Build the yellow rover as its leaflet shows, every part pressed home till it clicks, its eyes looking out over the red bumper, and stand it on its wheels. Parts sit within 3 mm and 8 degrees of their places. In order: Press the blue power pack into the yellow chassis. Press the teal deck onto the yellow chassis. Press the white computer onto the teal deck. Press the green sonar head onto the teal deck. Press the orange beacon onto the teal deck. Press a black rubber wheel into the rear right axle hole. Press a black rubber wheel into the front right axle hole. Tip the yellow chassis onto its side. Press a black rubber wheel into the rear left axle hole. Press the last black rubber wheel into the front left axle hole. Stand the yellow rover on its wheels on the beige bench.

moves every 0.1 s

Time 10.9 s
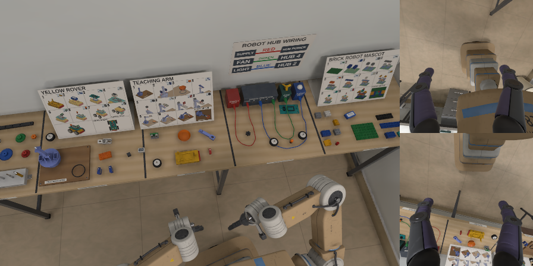C565 R549788290500600500408500462126t500426646i500574647e602718302 L486791276500600500592500538126t500575646i500426647e449718236

R501499499 L501499499
R501497499 L501496499
R501491499e500492500 L501490499e498498506
R501482499e500483499 L501483499e496492508
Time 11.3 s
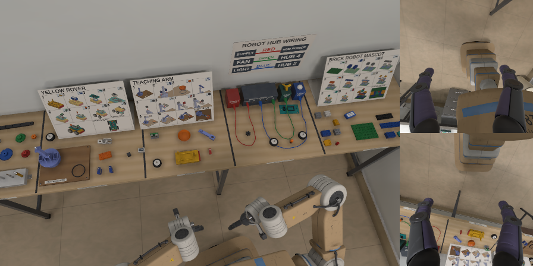C565 R549786290500600500408500462126t500426646i500574647e602717302 L486789276500600500592500538126t500575646i500426647e449717236

R501475499e500477498 L501476499e498484506
R501471498e500475496 L500471498e502478501
R501471498e500476496 L501471498e503476500
R501476499e499479499 L501476499e502478500
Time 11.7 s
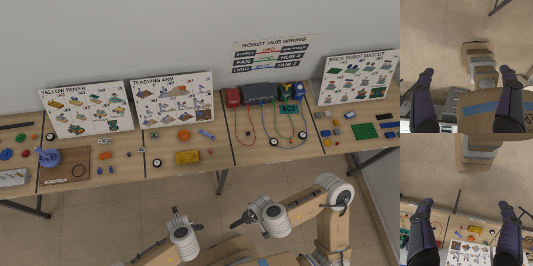C565 R549775290500600500408500462126t500426646i500574647e602707300 L486778276500600500592500538126t500575646i500426647e449709237

R500479499e499480500 L501479500e501480501
R500480500e499480500 L501479500e501480501
R500478499e500479500 L501478499e501479501
R501477499e500478500 L501477498e501478500
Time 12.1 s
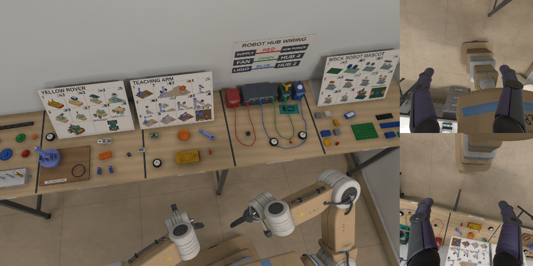C565 R549766290500600500408500462126t500426646i500574647e602698300 L486769276500600500592500538126t500575646i500426647e449700237

R501480499e499480501 L501480498e500481501
R501487499e499485503 L501486499e498485503
hold
hold
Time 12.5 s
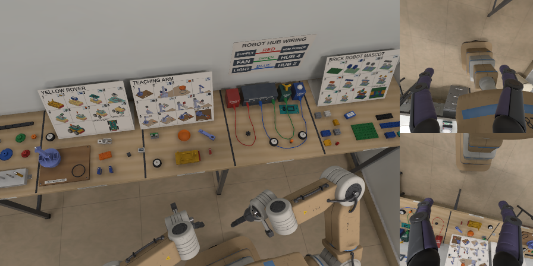C565 R549762290500600500408500462126t500426646i500574647e602692301 L486765276500600500592500538126t500575646i500426647e449694238

hold
hold
hold
R500506503500494500500t500509500i500491500e500501501 L497506503500492500500t500491500i500510500e501500500
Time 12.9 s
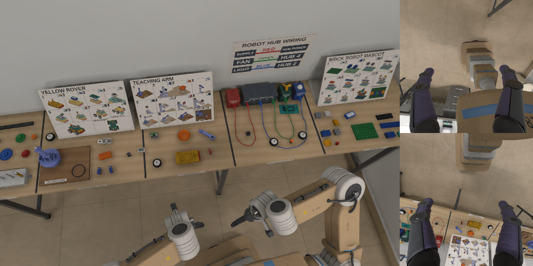C565 R549762290500600500408500462126t500426646i500574647e602692301 L486765276500600500592500538126t500575646i500426647e449694237

R498516509500486500500t500512500i500488500e501501501 L494515508500483500500t500488500i500512500e501500501
R496526515500478500500t500511500i500489500e500500501 L490525514500473500500t500489500i500511500e502502504
R495532519500473501500t500508499i500490499e497503503 L488531518501466500500t500491499i500510499e502504508
R493540523500466501500t500506500i500489500 L485539522501457500500t500493500i500511500e500513515
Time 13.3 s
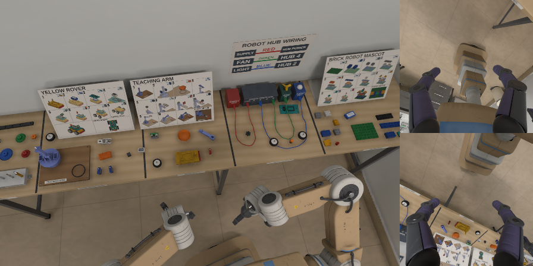C565 R547774297501600499425500434103t500440646i500559647e601692301 L482777283500600499569500572102t500560646i500441647e450695239

R492545525501462501500t500506500i500489500 L483543525501453500500t500494500i500511500e496524522
R491550528501458501500t500506500i500488500 L481547527501449500500t500494500i500512500
R492550529501457501500t500507500i500489500 L481547527501449500500t500494500i500512500
R492551529501457501500t500507500i500489500 L482546526501450501500t500493500i500512500
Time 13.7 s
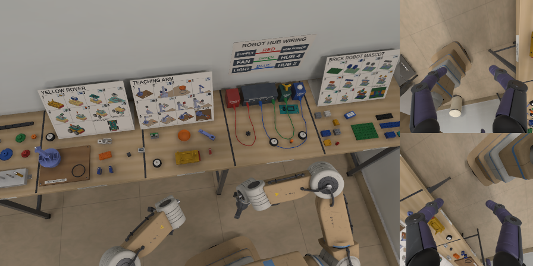C565 R543795309501600499475500403082t500447646i500545647e595702308 L474796294500600499505501600081t500553646i500455647e448707249

R492551528501458501500t500508500i500488500 L483544524501452501500t500492500i500512500
R492550527501458501500t500508500i500488500 L484542523502454501500t500492500i500512500
R493545526501461501500t500508500i500494500e480526506 L486537520502459500500t500492500i500512500
R494540523501466501500t500508500i500495500e483527506 L488532517501465500500t500492500i500512500
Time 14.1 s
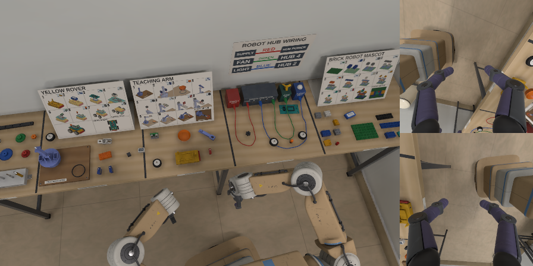C565 R540815321501600499531499405061t500457646i500534647e587713312 L467813304500600499446501584058t500543646i500468647e447721257

R494536520501469501500t500508500i500496500e488533509 L489527515501470501500t500491500i500512500
R495532518501472501500t500501500i500498500e491537510 L492523513501475501500t500488500i500512500
R496528516501476501500t500510498i500483496e494534508 L494518510501480500500t500488500i500505500
R497522513501481501500t500505500i500499500e494528505 L496512507501485500500t500488500i500505500
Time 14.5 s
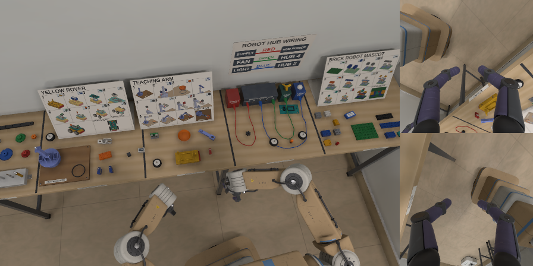C565 R538828328500600499564499423045t500465645i500526646e583726315 L464823309500600500421500562034t500530646i500479647e449730261

R498518510501485501500i500501500e495523503 L497508504501490500500t500488500
R498513507501489501500t500502501e495517501 L498503501501495501500t500496499i500509498
R499509504501492500500e495514500 L500500499t500486495i500524490
Lt500495499i500506498
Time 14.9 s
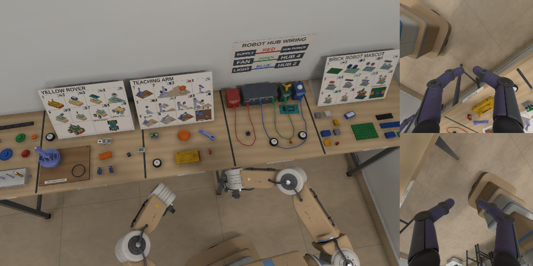C565 R537834331500600500574500433046t500468646i500530646e582734316 L463824310500600500417499556007t500517644i500493643e450733261

L501499499500500500500t500487496i500513494
Lt500503503i500486505
hold
L501498498
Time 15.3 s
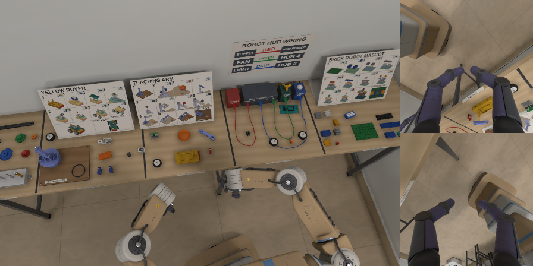C565 R537834331500600500575500433045t500469646i500531646e582734316 L463824310500600500417500556015t500517646i500486646e450733262

R501499499 Lt500503501
B501499500
B503495498
B506490496
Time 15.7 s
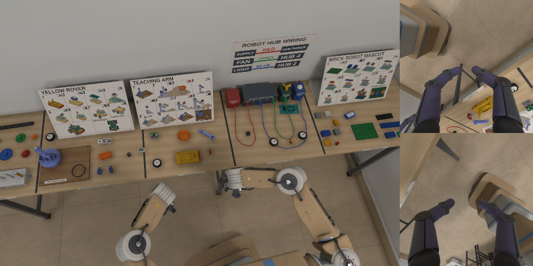C565 R537834332500600500574500433045t500469646i500531646e582734317 L464824312500600500418500557020t500519646i500482646e450733263

B510484494
B513479492
B517474489
B520468487
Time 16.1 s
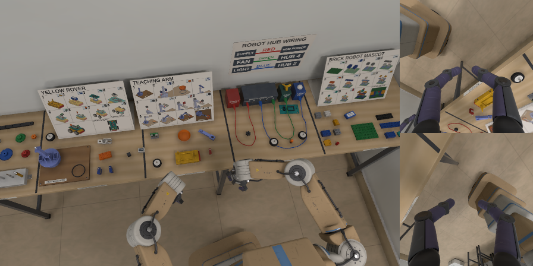C565 R547834342500600500572500431045t500469646i500531646e590734324 L473824323500600500419500559020t500519646i500482646e457733273

B523463486
B526458484
B528454482
B531450480
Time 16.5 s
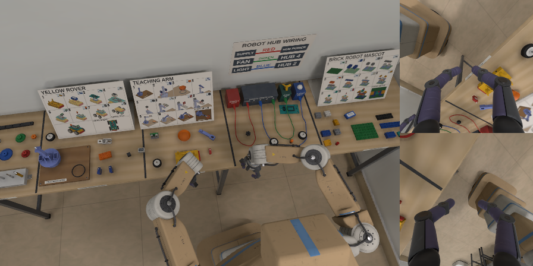C565 R565834359500600500569500428045t500469646i500531646e607734338 L490824343500600500422500562020t500519646i500482646e472733293

B533447479
B534444478
B536440477
B538438476
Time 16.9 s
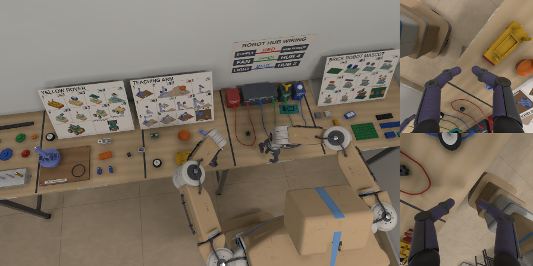C565 R591834380500600500564500423045t500469646i500531646e630734356 L515824369500600500426500567020t500519646i500482646e492733319

B539436475
B540434475
B539435475
B541432474
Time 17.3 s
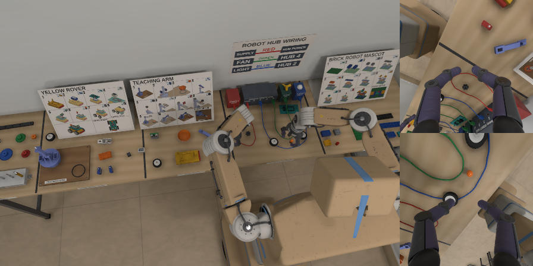C565 R621834401500600500559500419045t500469646i500531646e659734375 L545824397500600500431500573020t500519646i500482646e518733348

B540434474
B540434474
B539436475
B539437476
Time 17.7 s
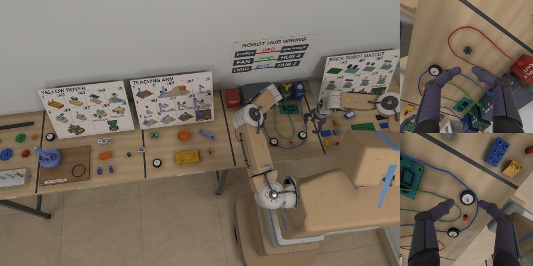C565 R654834421500600500553500415045t500469646i500531646e689734392 L577824422500600500437500577020t500519646i500482646e547733376

B537440477
B535442477
B534444478
B531449480
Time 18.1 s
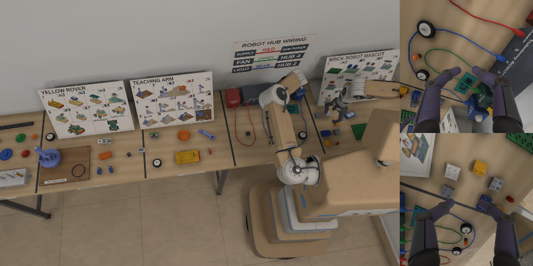C565 R683834436500600500547500412045t500469646i500531646e717734405 L607824442500600500442500581020t500519646i500482646e574733398

B528453482
B526457484
B524461485
B521467487
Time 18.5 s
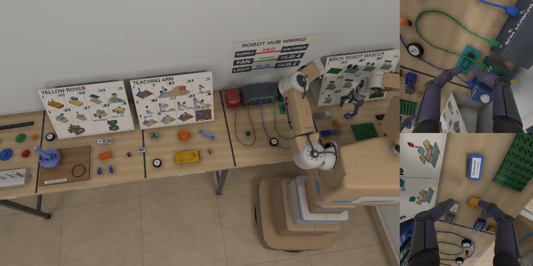C565 R705834446500600500543500410045t500469646i500531646e739734414 L630824455500600500446500584020t500519646i500482646e596733414

B517472489
B514477491
B511483493
B508488495
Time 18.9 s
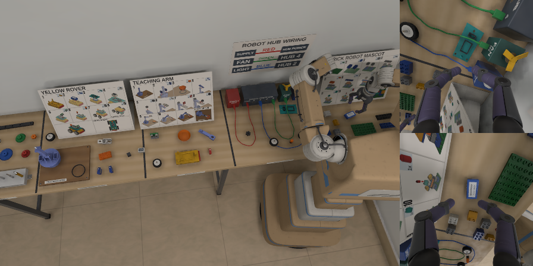C565 R717834451500600500541500409045t500469646i500531646e751734418 L641824462500600500448499585020t500519646i500482646e608733422

B504494498
hold
hold
hold
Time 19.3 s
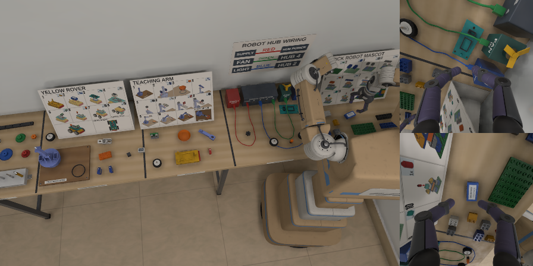C565 R718834451500600500540500409045t500469646i500531646e753734419 L642824462500600500448500585020t500519646i500482646e610733423

hold
hold
R502507495
R503516492
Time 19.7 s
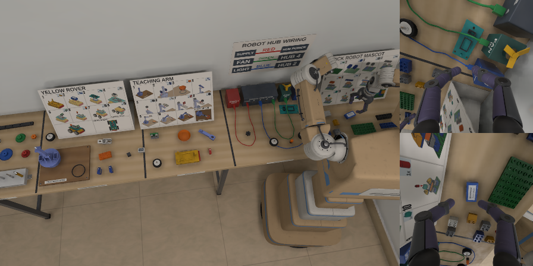C565 R718835451500600500540500409045t500469646i500531646e753735419 L642824462500600500448500585020t500519646i500482646e610733423

R504523490
R504525491e504525502
R503524494
R502520497
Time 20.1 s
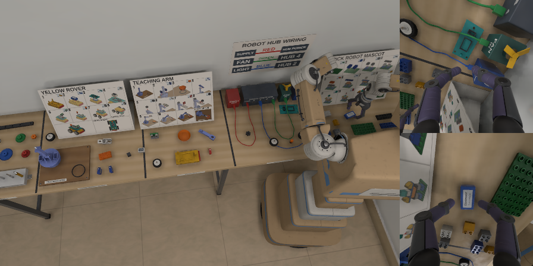C565 R719846448500600500540500409045t500469646i500531646e754743420 L642824462500600500448500585020t500519646i500482646e610733423

R501514498501499500500
R501510498
R501506498
R500502499
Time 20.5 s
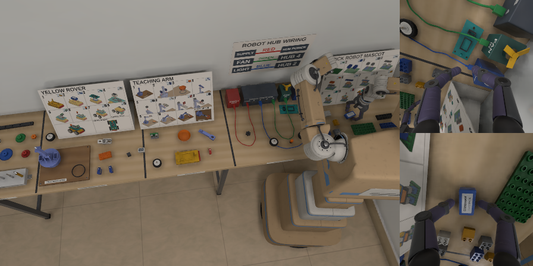C565 R719851448500600500541500409045t500469646i500531646e754747420 L642824462500600500448500585020t500519646i500482646e610733423

R500500499
hold
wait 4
R501497498
hold
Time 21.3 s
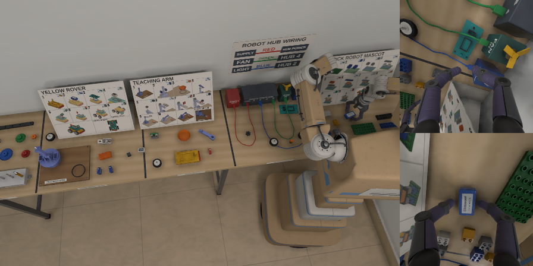C565 R719851447500600500541500409045t500469646i500531646e754747420 L642824462500600500448500585020t500519646i500482646e610733423

R501497498
hold
hold
Rt500505500i500496500
Ri500495500
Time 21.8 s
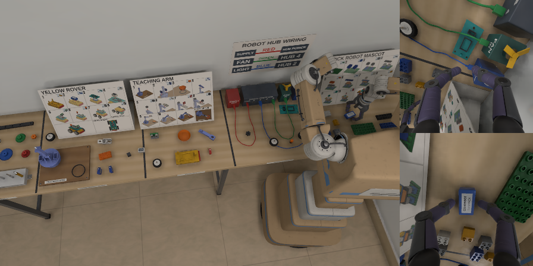C565 R719850447500600500541500409042t500471646i500529646e754747420 L642824462500600500448500585020t500519646i500482646e610733423

Rt500505500
Rt500505500i500495500
Rt500505500i500495500
Rt500505500
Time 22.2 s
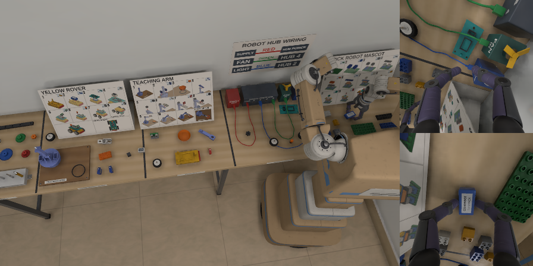C565 R719850447500600500541500409030t500477646i500524647e754747420 L642824462500600500448500585020t500519646i500482646e610733423

Rt500505500i500495500
Rt500506498i500492498
Rt500520491i500471487
Rt500532483i500455473
Rt500535479i500450466
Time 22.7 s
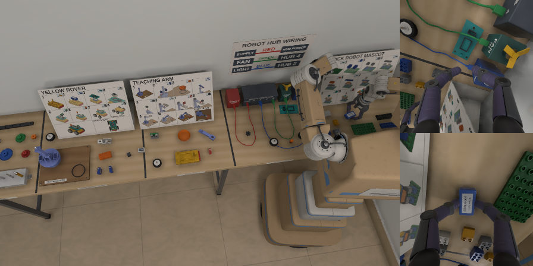C565 R719850447500600500541500409026t500480645i500522646e754747420 L642824462500600500448500585020t500519646i500482646e610733423

R500491499t500535480 L501500495
R500482498 L503504492
R502472495 L504516490
R503467490 L504527490
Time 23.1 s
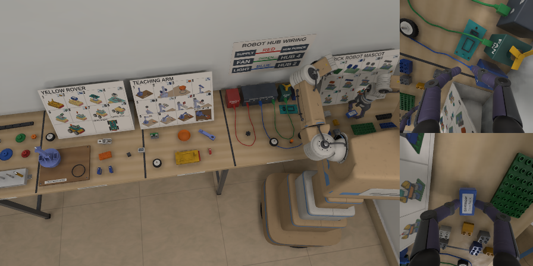C565 R720844447500600501541500409025t500481645i500522646e756742420 L643827460500600500448500585020t500519646i500482646e609734424

R505466484 L503532491
R506469478499500500500 L502531494
R507473477 L501526497
R506476479 L500521498
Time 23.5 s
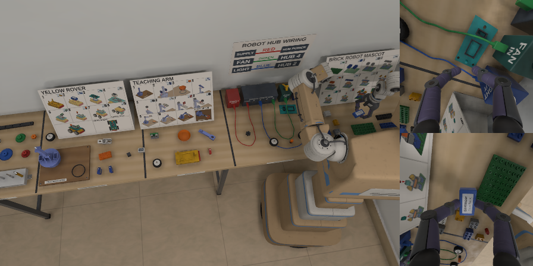C565 R722832440500600501541501409025t500481645i500522646e763733418 L644840458500600500448500585020t500519646i500482646e611743424

R505481482 L500515498
R504485485 L500511499
R503489488 L500506499
R502491492 L500503499
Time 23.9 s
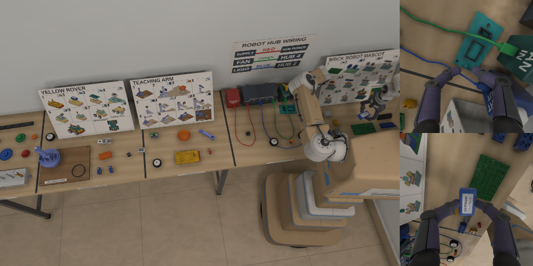C565 R723826434500600501541500409025t500481645i500522646e767728417 L644846458500600500448500585020t500519646i500482646e612747424

R502494495
L500500498
R500499498
hold
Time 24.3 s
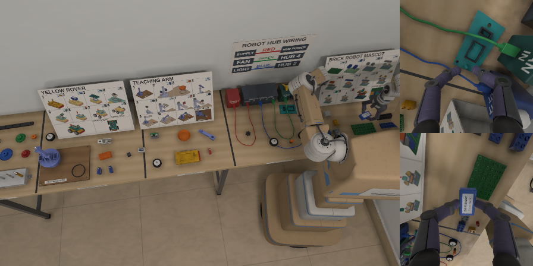C565 R724825433500600500541500409025t500481645i500522646e768727417 L644846458500600500448500585020t500519646i500482646e612747424

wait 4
L500497498
hold
Rt500533482i500450466 L500497498
hold
hold
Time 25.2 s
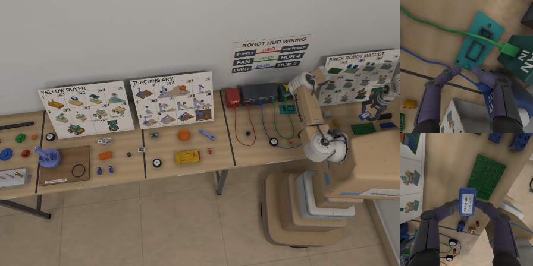C565 R724825433500600500541500409025t500481645i500522646e768728417 L644846458500600500448500585020t500519646i500482646e611747424

L499503499
L499506500499500500500
L500508500
L500508499
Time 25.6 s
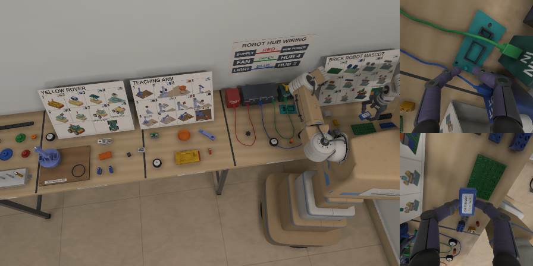C565 R724825433500600500541500409025t500481645i500522646e768728417 L644848458500600499448501585020t500519646i500482646e613749424

L500506498
R500498499 L500502498
L500500498
hold
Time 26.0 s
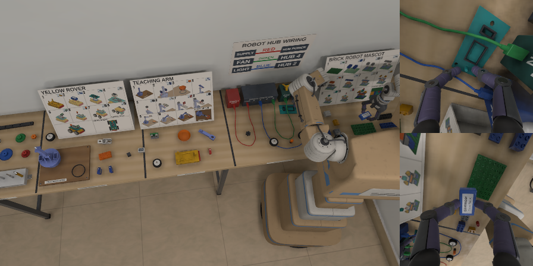C565 R724825433500600500541500409025t500481645i500522646e768727417 L644850458500600500448500585020t500519646i500482646e613750424

hold
Lt500495500i500504500
hold
Lt500495500i500505500
Lt500495500i500505500
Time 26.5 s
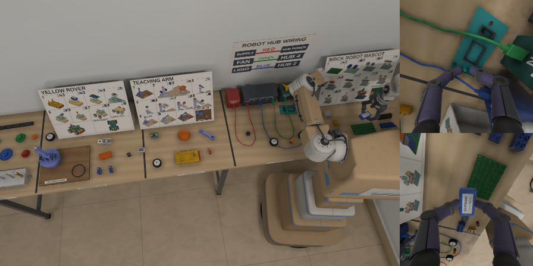C565 R724825433500600500541500409025t500481645i500522646e768727417 L644850458500600500448500585012t500514646i500486646e613750424

Lt500495500i500505500
Lt500495500i500499500
L500499497500503499500t500494500i500499500
L500499495500508500500t500495500
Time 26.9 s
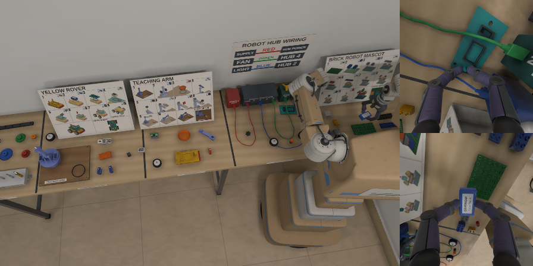C565 R724825433500600500541500409025t500481645i500522646e768728417 L644850458500600500450501587006t500509646i500486647e613750424

L500499492500513500500t500497498i500507498
L500499490500516500500t500491495i500519492
L500498489500519500500t500485491i500529485
L500498488500522500500t500482490i500528485
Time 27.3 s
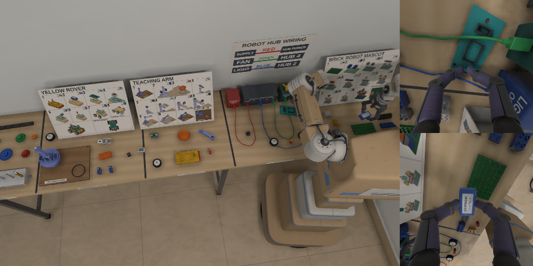C565 R724825433500600500541500409025t500481645i500522646e768728417 L644850454500600500472500596002t500508645i500489646e611748424

L499498487500524500500t500488494i500519491
L498498486500525500500t500493497i500511496e497491499
L498498486500524500500e497494500
L498498487500524500500i500512495e495500500
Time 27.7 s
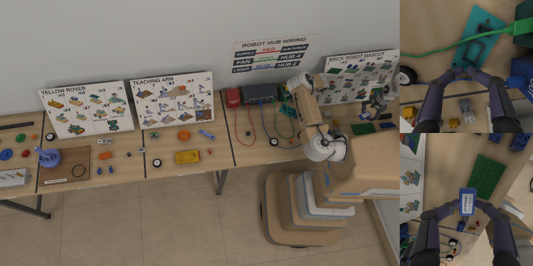C565 R724825433500600500541500409025t500481645i500522646e768728417 L643850449500600500507500600003t500508646i500489646e609745424

L497499489500524500500e494501499
L496499490500524500500
L496499490500524500500e495499499
L497498490500524500500e495502500
